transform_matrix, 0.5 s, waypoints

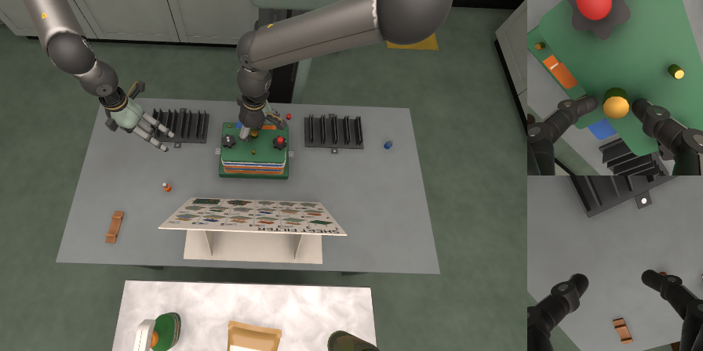R 358 -440 154, 1 0 -100, 33 95 0, 51, tips 0 -35 145, 23 102 129, 0 33 147, -23 102 130. L 338 -100 150, 0 0 -100, 82 -57 0, 31, tips 0 25 144, 23 -86 141, 0 -24 146, -23 -86 141. Base. Camera 777 -79 906, -37 1 -93, -3 100 3
right matrix: -0.946 0.325 0.005 0.358 0.325 0.946 0.001 -0.440 -0.005 0.003 -1.000 0.154; gripper: 0.051; thumb: 0.000 -0.035 0.145; index: 0.023 0.102 0.129; middle: 0.000 0.033 0.147; ring: -0.023 0.102 0.130
left matrix: 0.574 0.819 -0.004 0.338 0.819 -0.574 0.000 -0.100 -0.003 -0.003 -1.000 0.150; gripper: 0.031; thumb: 0.000 0.025 0.144; index: 0.023 -0.086 0.141; middle: 0.000 -0.024 0.146; ring: -0.023 -0.086 0.141
base: 0.000 0.000 0.000

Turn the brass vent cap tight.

right matrix: -0.946 0.325 0.005 0.358 0.325 0.946 0.000 -0.440 -0.005 0.001 -1.000 0.154; gripper: 0.050; index: 0.023 0.102 0.130; ring: -0.023 0.104 0.129
left matrix: 0.574 0.819 -0.003 0.338 0.819 -0.574 -0.001 -0.101 -0.003 -0.002 -1.000 0.150; gripper: 0.017; thumb: 0.000 0.016 0.142; index: 0.023 -0.101 0.130; middle: 0.000 -0.008 0.142; ring: -0.023 -0.101 0.131
